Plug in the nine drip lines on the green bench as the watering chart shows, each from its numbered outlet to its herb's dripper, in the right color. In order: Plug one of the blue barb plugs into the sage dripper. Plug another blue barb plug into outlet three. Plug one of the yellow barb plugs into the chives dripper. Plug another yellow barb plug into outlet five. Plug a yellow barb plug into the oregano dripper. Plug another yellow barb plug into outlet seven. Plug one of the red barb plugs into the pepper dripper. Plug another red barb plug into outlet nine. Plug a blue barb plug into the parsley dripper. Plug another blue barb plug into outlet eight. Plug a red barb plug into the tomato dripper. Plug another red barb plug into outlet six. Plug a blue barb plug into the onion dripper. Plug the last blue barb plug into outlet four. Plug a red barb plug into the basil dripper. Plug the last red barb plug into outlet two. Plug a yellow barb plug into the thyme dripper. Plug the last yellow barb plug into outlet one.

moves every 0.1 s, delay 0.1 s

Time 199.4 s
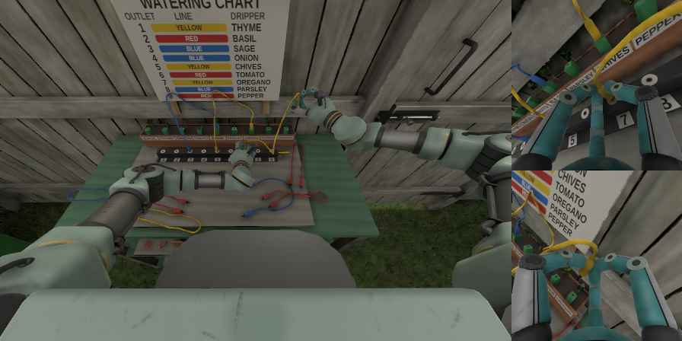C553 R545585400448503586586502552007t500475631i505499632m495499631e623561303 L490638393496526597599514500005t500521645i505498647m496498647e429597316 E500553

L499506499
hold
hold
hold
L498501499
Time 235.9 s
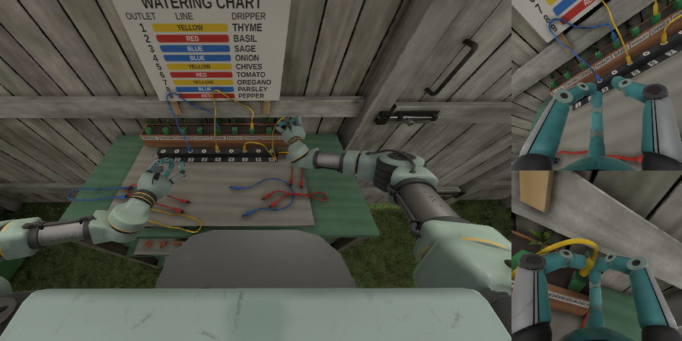C553 R545623416501512599600505499006t500476630i505499632m495500631e594586316 L431617351512522597599499488017t500534646i508496647m494497646e366575267 E500553

R501512498
R501511498500500500500
R501512498
hold
hold
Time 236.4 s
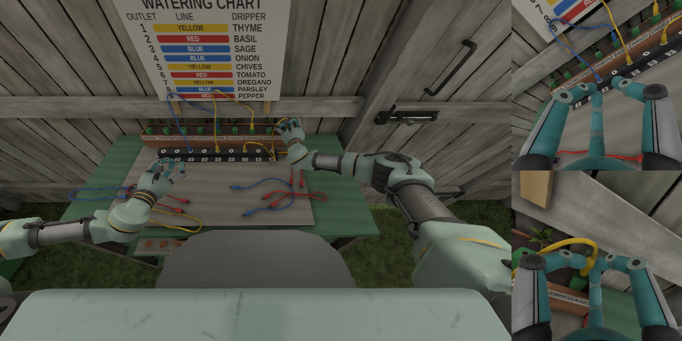C553 R545624417501510599600505499007t500476630i506499632m496499631e593588316 L431617351512522597599499488017t500534646i508496647m494497646e366575268 E500553

hold
R502510499
hold
R502509498
R502505498
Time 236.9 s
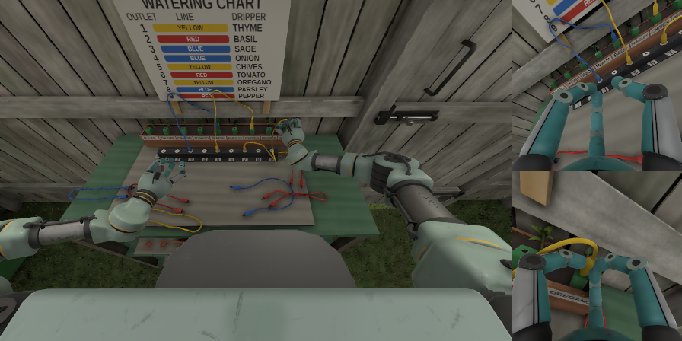C553 R545625417500511599600505499007t500476630i506499632m496499631e593588316 L431617352512522597599499488017t500534646i508496647m494497646e366576268 E500553

R502504498
R501502498
R501500498
R501499498
hold
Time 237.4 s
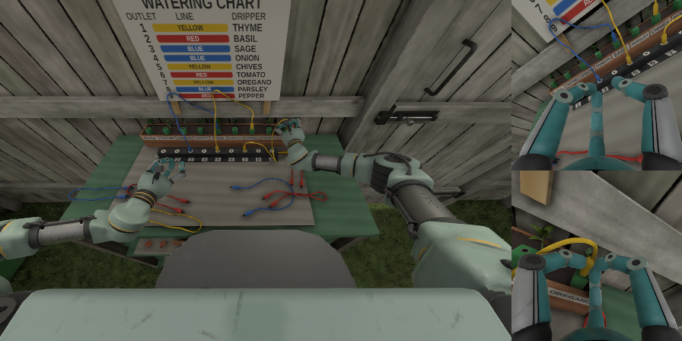C553 R545625416500511599600505499007t500476630i505499632m496499631e593588316 L431617351512522597599499488017t500534646i508496647m494497646e366575267 E500553

hold
hold
R501497498
R501495499
hold
Ri476490474
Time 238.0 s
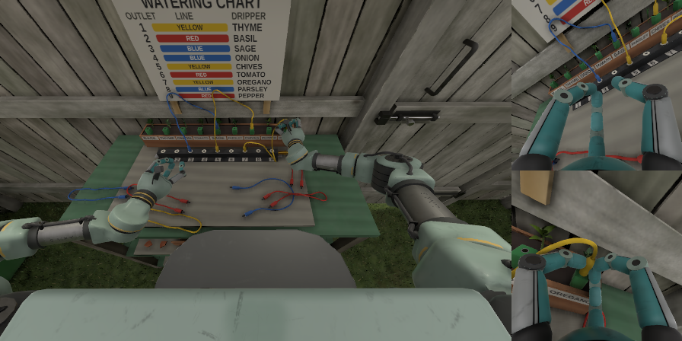C553 R545625416501512599600504499007t500476630i505499632m496499632e593587315 L431617351512522597599499488017t500534646i508496647m494497646e366575267 E500553

hold
hold
Rt500502509i491499501m508499501
hold
Rt500502508i492499501m508499501
Rt500503504i495499502m506499502
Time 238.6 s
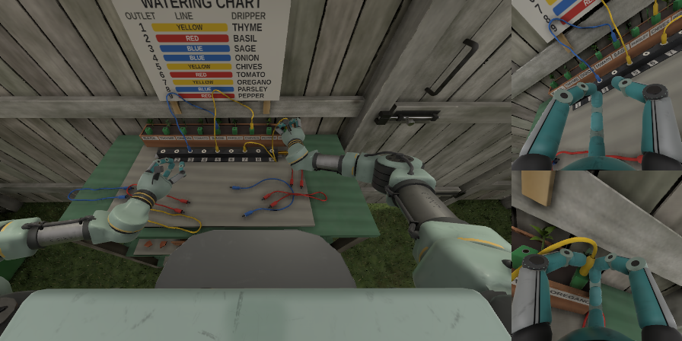C553 R545624415500511599600504499008t500475637i505501637m494501636e594587315 L431617351512522597599499488017t500534646i508496647m494497646e366575267 E500553

Rt500503502i496500502m505500502
Ri497500502m504500502
Ri498501503m502501503
Ri499502503m501502503
Ri500502504m501502503
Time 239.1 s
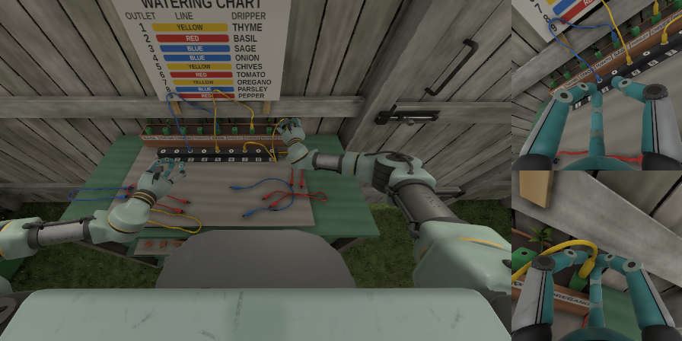C553 R545624416501511599600504499008t500477642i507502643m494501643e593587315 L431617351512522597599499488017t500534646i508496647m494497646e366575267 E500553

hold
Ri499501501
hold
hold
hold
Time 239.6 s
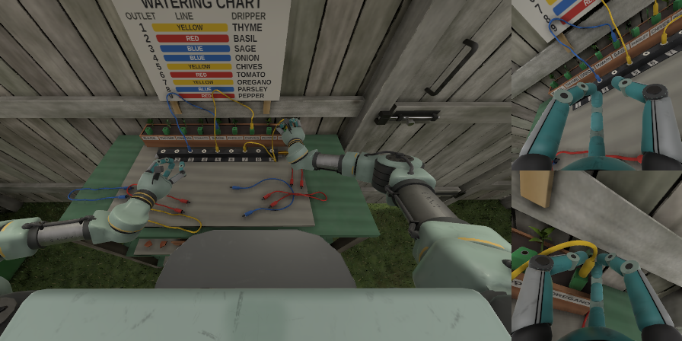C553 R545624416501511599600504499010t500476642i508504647m494504646e593587316 L431617351512522597599499488017t500534646i508496647m494497646e366575267 E500553

hold
Rt500498502
Rt500495503
Rt500495502
Rt500495501
Rt500496501
R501498498t500496501
Rt500497501
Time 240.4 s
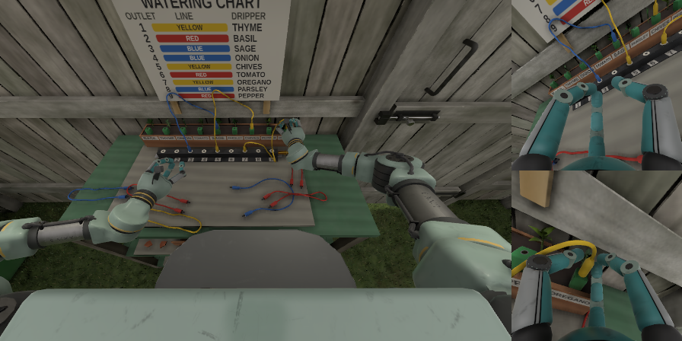C553 R545624416501512599600504499015t500469645i508504647m494504646e593587316 L431617351512522597599499488017t500534646i508496647m494497646e366575267 E500553

Rt500498501
hold
Rt500499501
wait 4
R502498489
R502496477
R503492463
R503486453
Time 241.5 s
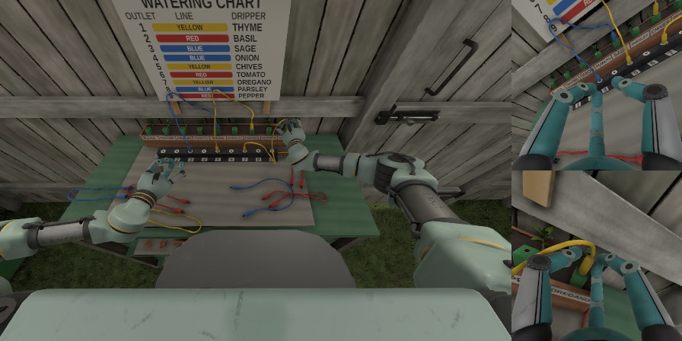C553 R545624413501512599600504499017t500467647i508504647m494504646e595587315 L431617351512522597599499488017t500534646i508496647m494497646e366575267 E500553

R508476446499499499500e536493482
R515467442e543486479
R526467439498498499500e550482473
R534472436497497499500
R541482434497497498500
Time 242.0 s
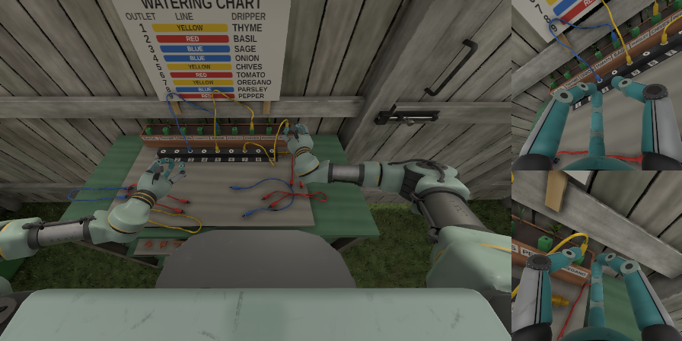C553 R548616394499513599600504500017t500466647i508504647m494504646e609585307 L431618351512522597599499488017t500534646i508496647m494497646e366575267 E500553

R545490433497496498500
R548497433497496498500
R549502434496496498500
R550506436496496498500
R548510438496496498500
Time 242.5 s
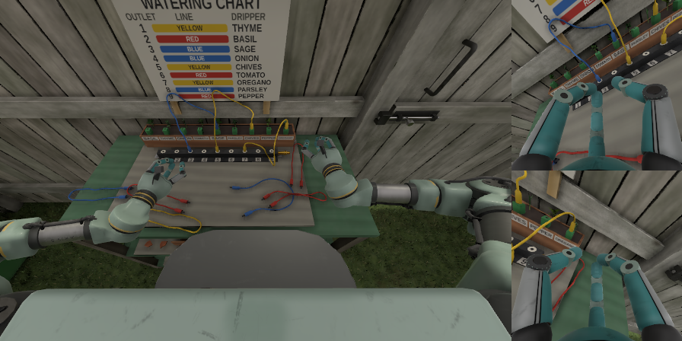C553 R564612369495518598600502505017t500466647i508504647m494504646e630579289 L431618351512522597599499488017t500534646i508496647m494497646e366576267 E500553

R542512447497497499500
R533512458498498499500
R521509473
hold
R504501494
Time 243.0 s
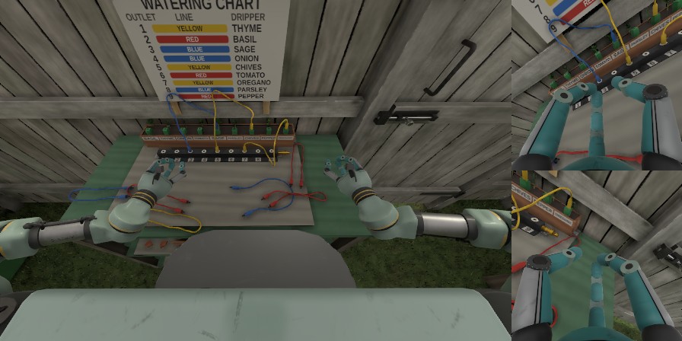C553 R579617351492522597600500508017t500466647i508504647m494504646e642573270 L431618351512522597599499488017t500534646i508496647m494497646e366576268 E500553

hold
R501499498
hold
B500499500
B500490500
